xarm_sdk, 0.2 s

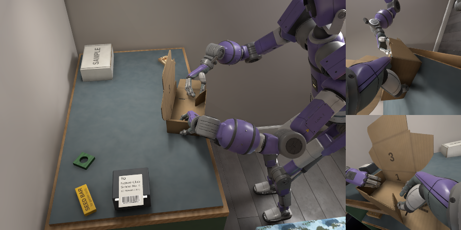R 541 -67 930, 1 74 -67, 100 -1 1, 16, tips 16 31 124, 21 62 126, 4 62 125, -13 63 121. L 632 122 901, 56 -25 -79, 33 94 -6, 3, tips 16 -35 123, 21 -53 125, 7 -53 126, -12 -54 122. Base. Camera 772 963 1796, -9 -72 -69, -99 12 0
right.set_servo_cartesian([541.1, -67.1, 929.6, 179.5, -48.1, 89.8])
right.set_gripper_position(145)
right.move_thumb(15.6, 30.8, 124.4)
right.move_index(20.7, 61.9, 125.6)
right.move_middle(3.9, 62.5, 125.4)
right.move_ring(-12.7, 63.0, 121.4)
left.set_servo_cartesian([631.8, 122.2, 901.1, -175.6, 37.8, 163.6])
left.set_gripper_position(25)
left.move_thumb(16.4, -35.5, 123.2)
left.move_index(21.1, -53.1, 125.4)
left.move_middle(6.7, -53.5, 125.6)
left.move_ring(-12.3, -53.7, 122.2)
base.move(0.0, 0.0, 0.0)

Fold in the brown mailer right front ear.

right.set_servo_cartesian([528.3, -97.7, 927.6, 179.5, -48.1, 81.3])
right.set_gripper_position(150)
right.move_thumb(15.6, 29.9, 124.5)
right.move_index(20.8, 62.5, 125.2)
right.move_middle(3.7, 61.9, 125.4)
left.set_servo_cartesian([631.9, 123.8, 886.0, -176.2, 37.5, 163.4])
left.set_gripper_position(0)
left.move_thumb(20.3, -72.1, 103.9)
left.move_index(18.6, -28.8, 112.5)
left.move_middle(5.2, -41.2, 118.8)
left.move_ring(-11.3, -46.8, 119.2)
base.move(0.0, 0.1, 0.0)
